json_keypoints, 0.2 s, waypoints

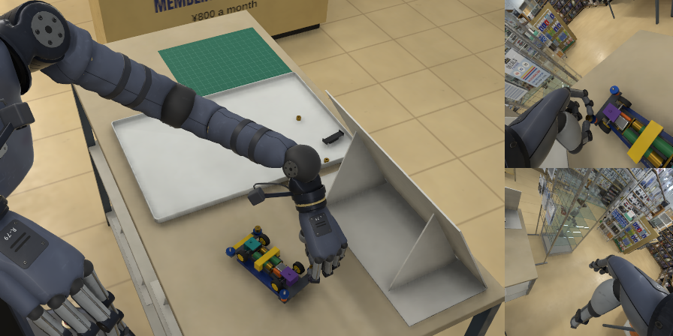R 472 -189 468, 0 0 -100, 100 0 0, 96, tips 15 -12 123, 21 106 124, 4 106 125, -13 107 122, -28 104 102. L 603 265 45, 0 0 -100, -75 66 0, 0, tips 10 -36 107, 26 -55 108, 6 -44 73, -10 -42 64, -22 -40 59. Base. Camera 789 -417 1010, -30 65 -70, 91 42 0
{"right": {"points": [471.9, -189.4, 587.9, 413.9, -189.3, 468.0, 529.9, -189.5, 467.9], "thumb": [14.9, -12.1, 123.1], "index": [21.1, 105.7, 124.2], "middle": [3.9, 106.3, 125.3], "ring": [-12.5, 106.7, 121.6], "little": [-28.1, 104.4, 102.2]}, "left": {"points": [603.3, 264.2, 165.2, 595.9, 271.1, 45.2, 611.0, 258.0, 45.2], "thumb": [10.1, -36.4, 106.7], "index": [25.8, -55.4, 107.8], "middle": [6.3, -43.8, 72.5], "ring": [-9.8, -41.8, 64.1], "little": [-21.8, -40.3, 58.5]}, "base": [0.0, 0.0, 0.000]}

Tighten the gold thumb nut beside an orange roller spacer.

{"right": {"points": [472.6, -189.3, 587.8, 414.5, -189.2, 467.8, 530.5, -189.3, 467.7], "thumb": [14.9, -12.0, 123.1]}, "left": {"points": [603.9, 264.4, 164.2, 595.7, 272.0, 44.3, 612.4, 257.5, 44.2], "thumb": [8.1, -33.8, 106.7], "index": [27.9, -59.1, 107.8], "middle": [6.3, -43.8, 71.8], "ring": [-9.8, -42.0, 63.3], "little": [-21.6, -40.4, 58.6]}, "base": [0.1, 0.2, 0.000]}
